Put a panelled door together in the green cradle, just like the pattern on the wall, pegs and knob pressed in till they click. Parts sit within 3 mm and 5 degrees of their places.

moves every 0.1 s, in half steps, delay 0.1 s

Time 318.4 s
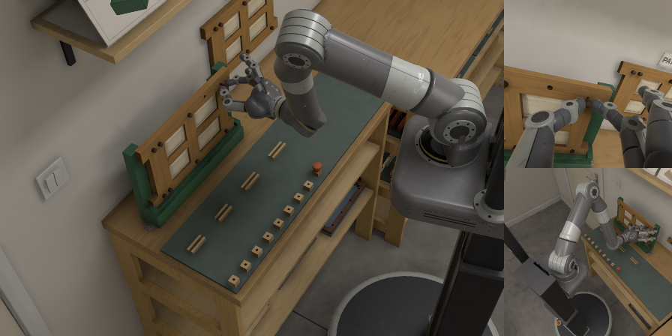C549 R465810601423513562560481578007t500484675i530595676m500515677r470595676e514710522

hold
hold
hold
R498500504
R496500506t500508497m500488495
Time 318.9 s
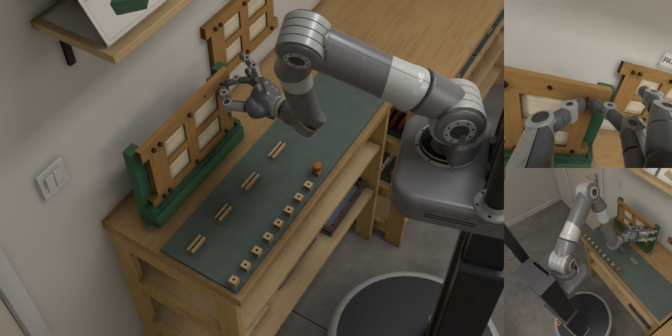C549 R465810601423513562560481578007t500484675i530595676m500515677r470595676e514710522

Rt500503499m500496499
Rt500499500m500501500
Rt500498500m500502500
hold
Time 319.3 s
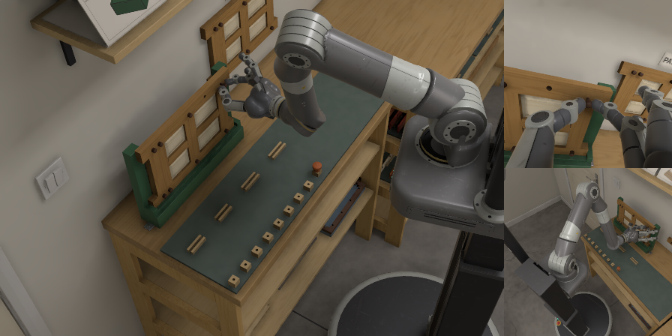C549 R465810602423513562560481578010t500483675i530595676m500516678r470595676e514710522

hold
R502500500
R515500491
R527500484t500503501i500529481m500497501r500530481
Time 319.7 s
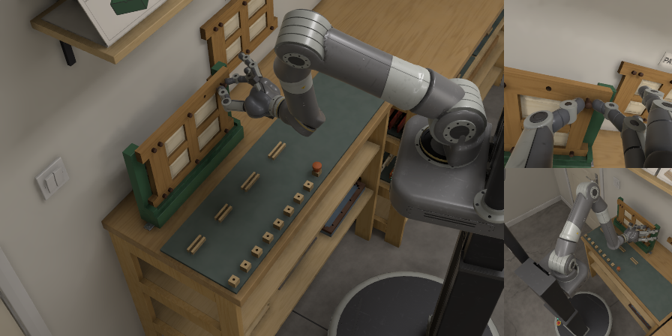C549 R465810602423513562560481578012t500482675i530595676m500517678r470595676e514709522

R519498487m500496501
Rt500504500m500496500
Rt500505500m500494500
R500502500t500505500m500494500
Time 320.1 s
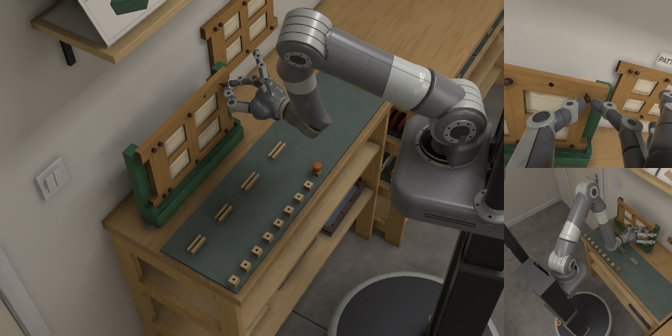C549 R468810600423513562560481578005t500485676i530623658m500514678r470623658e514709522

Rt500505500m500495500
Rt500502499m500496498
R498500502t500506497i500497503m500490495r500496503
R496500504t500506497i500493506m500489495r500493506
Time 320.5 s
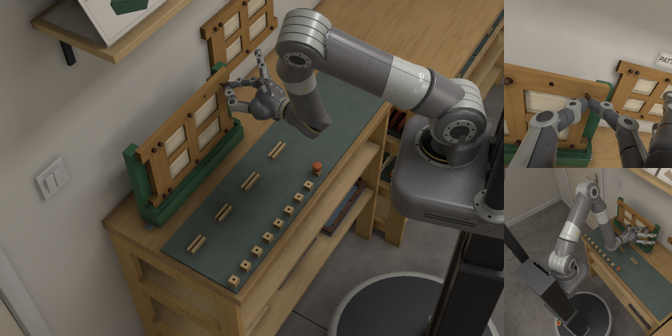C549 R468810600423513562560481578000t500489676i530624657m500509678r470624657e514709522

R492500505t500503499i500492506m500495498r500492506
R487500509t500504499i500492506m500493498r500493505
R483498511i500493505r500494505
R483500513m500492497e496504498
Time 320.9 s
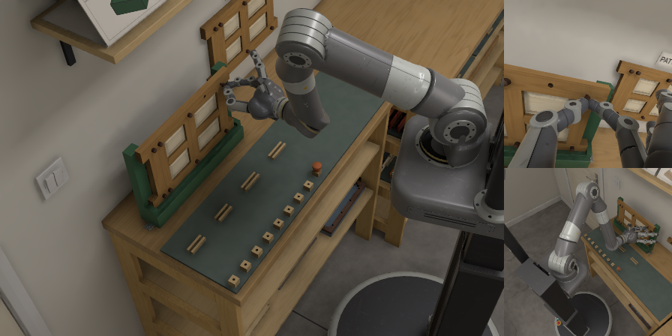C549 R467810601423513562560481578000t500489675i530615664m500508678r470615664e514709522

R481500513r500497503e496506498
R479500514t500505498e498504502
Re500502502
Rr500500499
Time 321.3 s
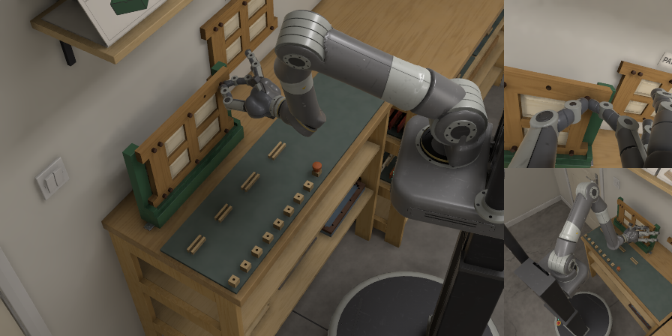C549 R465810602423513562560481578000t500489675i530612667m500508677r470612667e513710522

R485500511r500501499
Rr500500499
R487500509t500503499m500494498
R492500505t500501500m500498500r500499500
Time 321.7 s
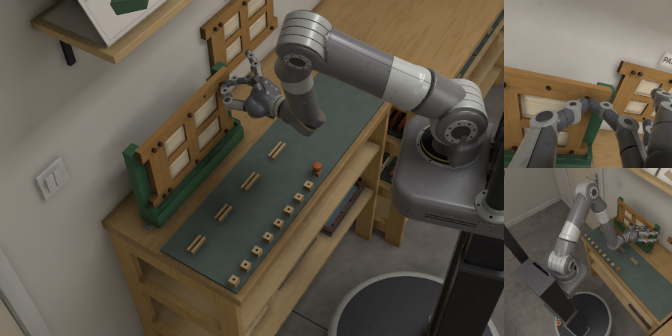C549 R465810602423513562560481578000t500489675i530612667m500508677r470611667e513710522

R500500500t500499500m500501500
R515500491498502498500t500498500m500502500
R529500482494504494500t500497500i500503498m500502500r500503498
R542500471491508489500t500489500i500508494m500511500r500508495
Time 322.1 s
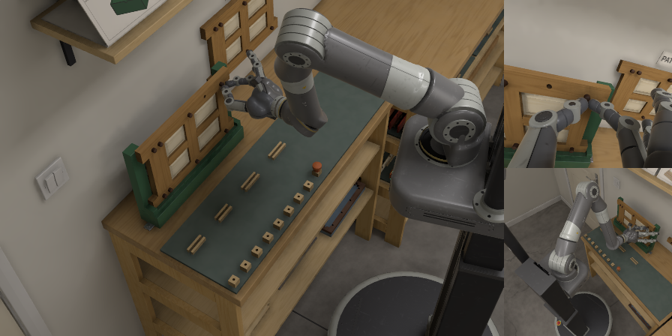C549 R468810600424516563561481577000t500487675i530612667m500510677r470611666e515707521

R549500466489512483500t500481500i500510493m500519500r500510493
R549504468486516477500t500482500i500509493m500518500r500509493
R549508470482518475500r500506495
R550510472482518473500t500494500i500502498e551438462
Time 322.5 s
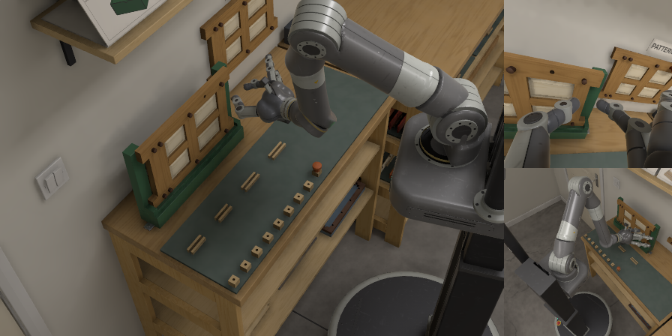C549 R479812593435533568566479572035t500470675i530622660m500529678r470622659e523695514

R550512472482516471500i500504496r500502498e551444466
R550516472482514469500
R552518474480514468500
R552522476480512468500
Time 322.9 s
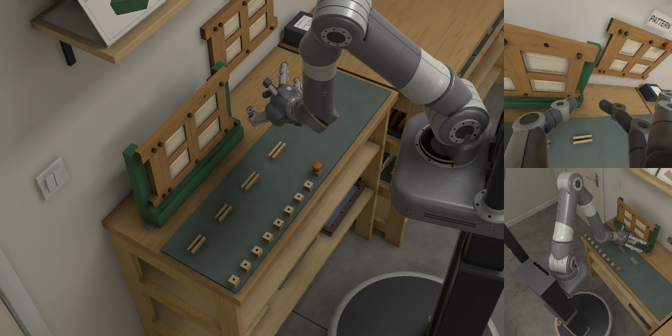C549 R491815587453555569568473568039t500468676i530621660m500530678r470624657e533684508

R552524476478510468500
R552526476478508468500
R552528478476506468500
R552532480474504470500
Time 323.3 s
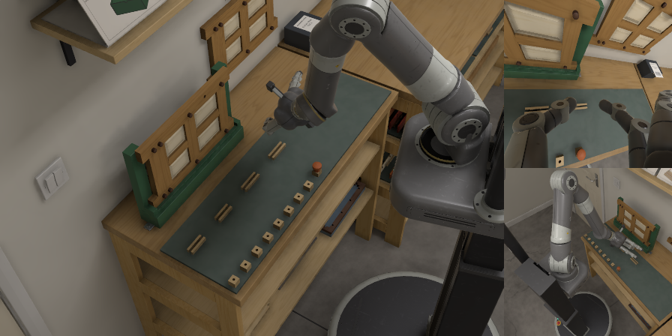C549 R503822582472574561565468569039t500468676i530621660m500530678r470624657e540679506

R550532480472500474500
R549536484472500476500
R549538486470500476500
R545540488468500477500
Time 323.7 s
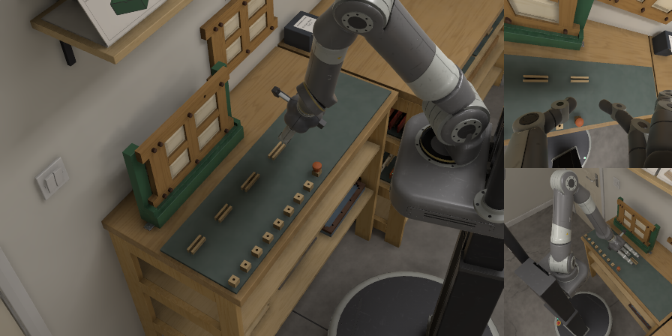C549 R515830577487589544559472575039t500467676i530621660m500530678r470624657e540678509

R541542489468498479500
R539546491465498481500
R533548491465500483500
R529550494465502485500
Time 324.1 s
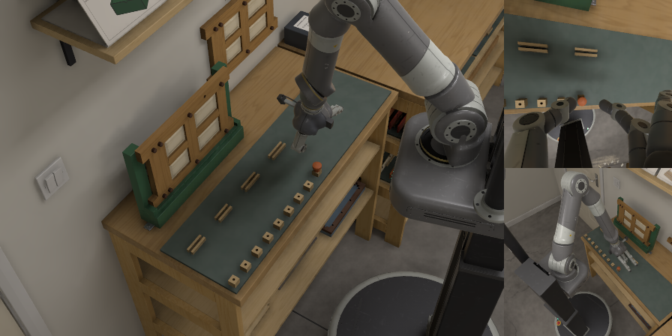C549 R523840574500598521555482581039t500467676i530621660m500530678r470624657e537682523

R522550496465502487500
R516550497467502489500
R512550499473502490500
R508544501481502492500
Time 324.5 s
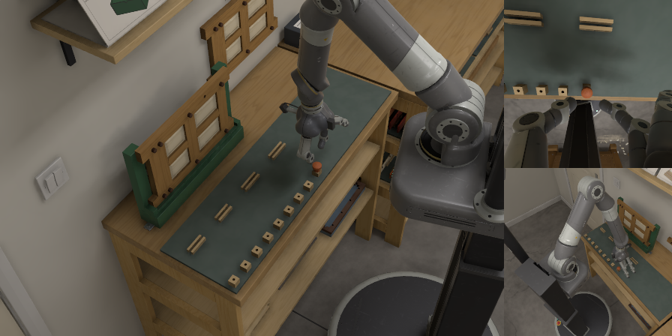C549 R528851573510599497556497583039t500467676i530621660m500530678r470624657e532691539

R504536500488502497500
R502524500
R502512500498500500500
R498504500
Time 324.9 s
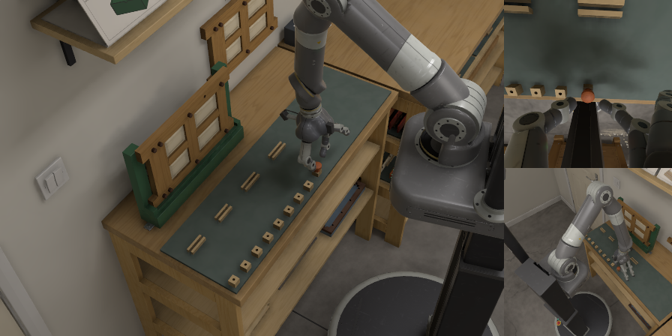C549 R528857573512599492556500583039t500467676i530621660m500530678r470624657e529696545

hold
hold
hold
R502504500
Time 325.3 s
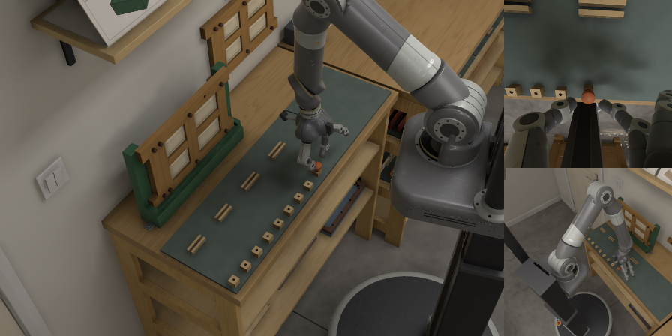C549 R528857573512599492556500583039t500467676i530621660m500530678r470624657e529696545

R500510500
R500518502
R500522502
R502520500
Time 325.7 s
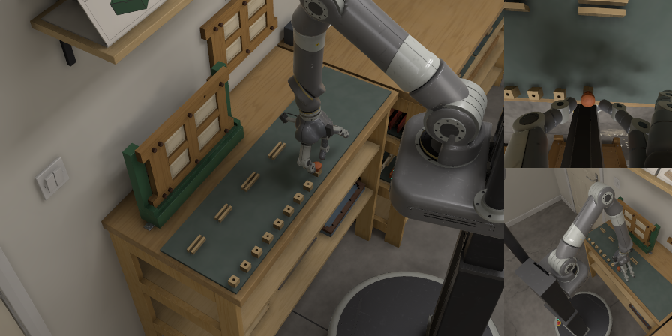C549 R528861573512599492556500583039t500467676i530621660m500530678r470624657e528699547

R502516500
R500510500
hold
R500502500
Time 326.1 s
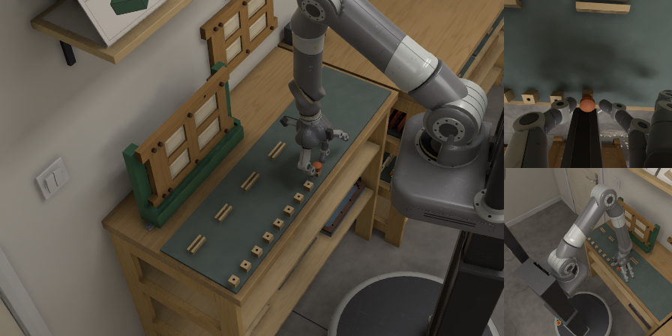C549 R528863573512599492556500583039t500467676i530621660m500530678r470624657e527701548

Rt500504500i500503497m500497500
Rm500496500
Rt500504500
Rt500504500i500504496m500496500
Rt500504500m500496500
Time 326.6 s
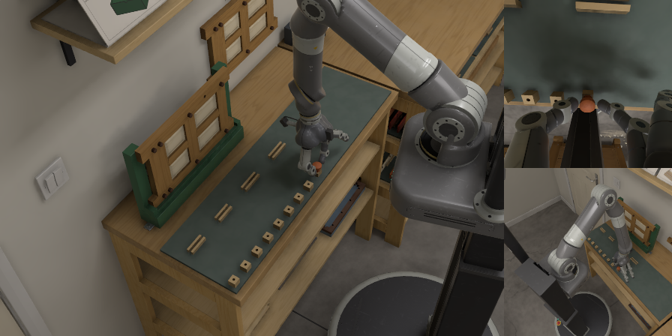C549 R528863573512599492556500583031t500472676i530620661m500526678r470624657e527701549

Rt500504500
Rt500504500m500496500
Rt500499500
Rt500503499i500504496m500495499r500500501
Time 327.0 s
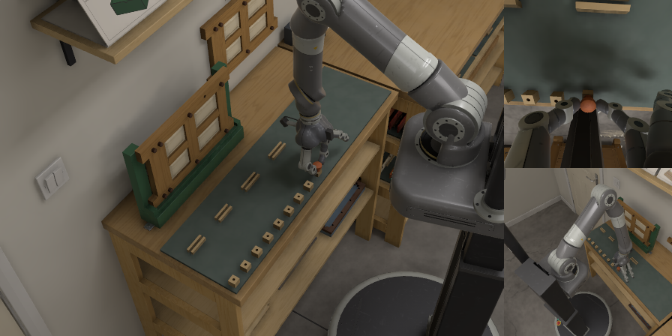C549 R528863573512599492556500583025t500475676i530620661m500523678r470624657e527701549

Rt500510497i500501499m500485495r500497503
Rt500518494i500498502m500476490r500493506
Rt500518493i500495504m500474488r500493506
Rt500519493i500494505m500473488r500492506
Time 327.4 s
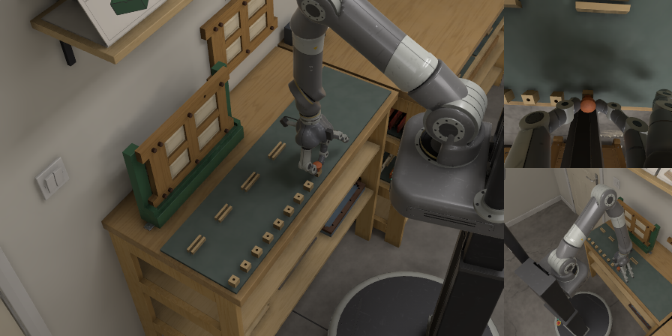C549 R528863573512599492556500583022t500476675i530617664m500521677r470619662e527701549

R500496500i500493505r500492506
R500494500i500494504r500492506
R500488500m500472488r500492505
R500484500r500492505
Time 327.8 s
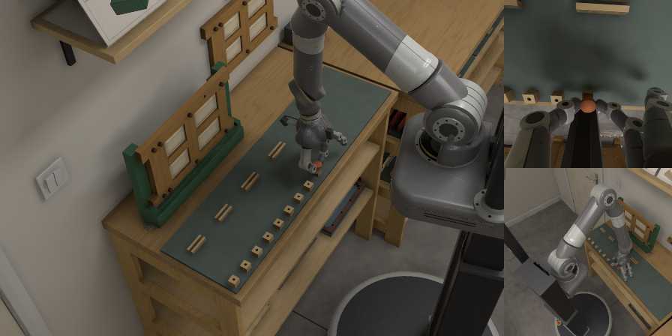C549 R528862573512599492556500583021t500477675i530606672m500522677r470610668e527700548

R500482500i500502498r500492505
R500480500502500500500r500492505
R498472498508498503500r500493504
R494462498514498505500
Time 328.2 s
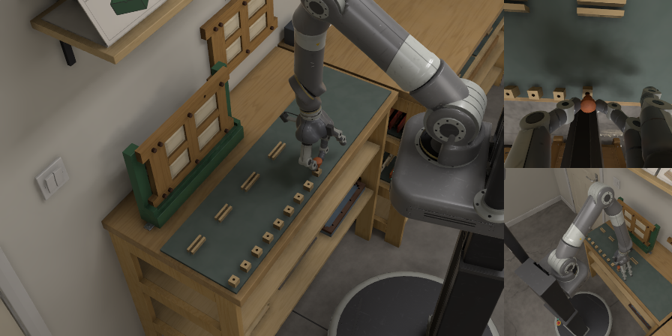C549 R528857573511599494556499583021t500477675i530602674m500521677r470600674e529695544

R492452497522498506500
R486446495527498508500
R480446494531498510500r500498500
R476448494533498511500
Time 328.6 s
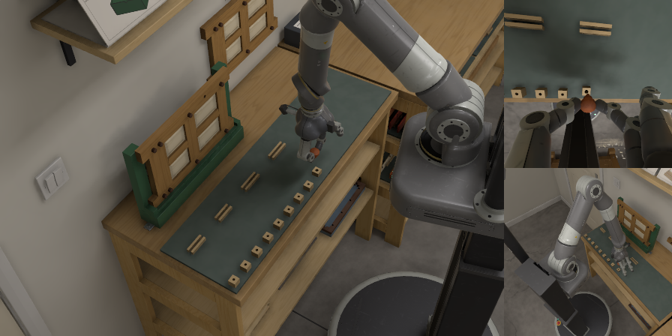C549 R525846573504599513555487583021t500477675i530602674m500521677r470598675e534685529

R472454494533498513500r500498501
R468460495531500512500
R466460497529500512500
R460458497531500514500
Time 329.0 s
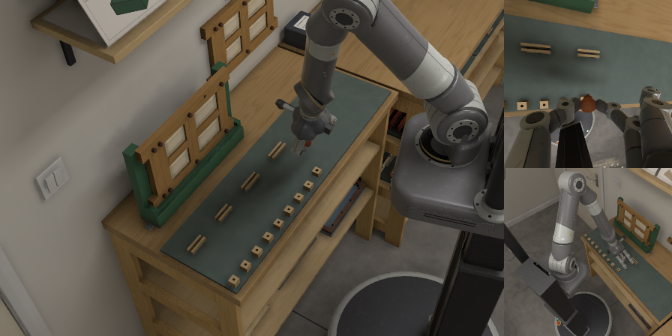C549 R518836572494593535557474578021t500477675i530602674m500521677r470596676e537681510

R454458496533502517500
R450458496530502520500
R446458498530500522500
R444462502528500524500
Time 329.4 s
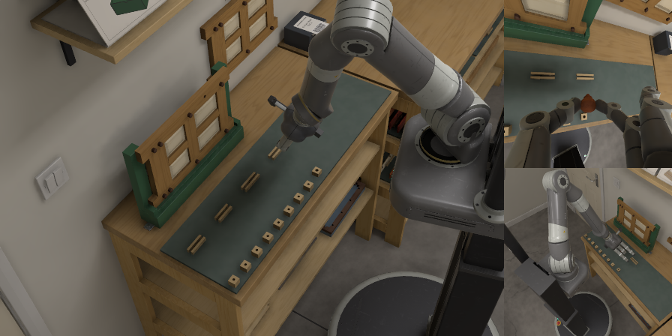C549 R507826572481581555562466571021t500477675i530602674m500521677r470596676e539682492

R442464503526498528500
R440466503526496530500
R441468505524492530500
R439470505520490532500
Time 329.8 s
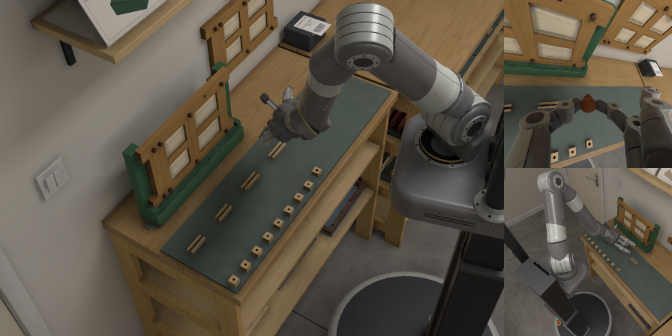C549 R494818573464564567567468567021t500477675i530602674m500521677r470596676e538684488

R441472507518488531500
R441476511518486531500
R443480514516482531500
R443484516516480531500
